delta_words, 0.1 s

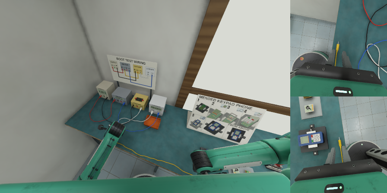R 332 699 72, 40 90 -14, -34 0 -94, 23. L -237 698 286, -39 91 15, 36 -1 93, 23. Base. Camera 776, 0 70 71, 100 0 0

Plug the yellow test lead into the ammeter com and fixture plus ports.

R left 1 down 18 near 4 cw 1 L left 3 down 19 near 1 tipaway 0 B500500500
